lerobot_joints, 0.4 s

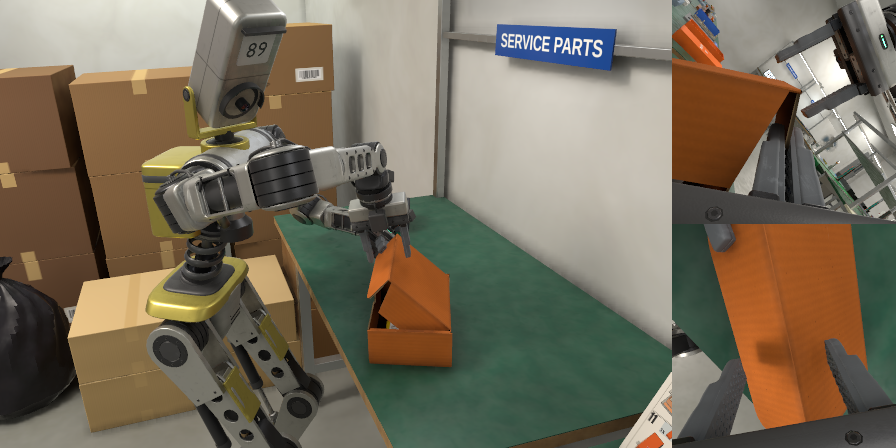R joints 114 34 -106 117 -82 69 -13, 397 -67 994, 17 15 -97, 98 6 18, 65. L joints 8 39 -30 111 -45 43 -52, 375 40 951, 17 -97 16, -76 -3 64, 2. Torso joints 390. Base. Camera 521 -1092 1469, -20 91 -37, 98 21 -4
{"right_j1.pos": 114.1, "right_j2.pos": 34.1, "right_j3.pos": -105.8, "right_j4.pos": 117.2, "right_j5.pos": -81.7, "right_j6.pos": 69.5, "right_j7.pos": -13.0, "right_grip.pos": 59, "left_j1.pos": 7.6, "left_j2.pos": 39.0, "left_j3.pos": -30.2, "left_j4.pos": 110.7, "left_j5.pos": -44.6, "left_j6.pos": 43.5, "left_j7.pos": -51.6, "left_grip.pos": 2, "t1.pos": 390.2, "forward.pos": 0.0, "left.pos": 0.0, "turn_left.pos": 0.0}

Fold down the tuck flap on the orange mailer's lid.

{"right_j1.pos": 111.3, "right_j2.pos": 27.7, "right_j3.pos": -107.8, "right_j4.pos": 114.4, "right_j5.pos": -85.0, "right_j6.pos": 66.3, "right_j7.pos": -9.0, "right_grip.pos": 54, "left_j1.pos": 7.6, "left_j2.pos": 40.1, "left_j3.pos": -30.8, "left_j4.pos": 111.4, "left_j5.pos": -43.8, "left_j6.pos": 42.1, "left_j7.pos": -48.6, "left_grip.pos": 13, "t1.pos": 390.7, "forward.pos": 0.0, "left.pos": 0.0, "turn_left.pos": 0.0}
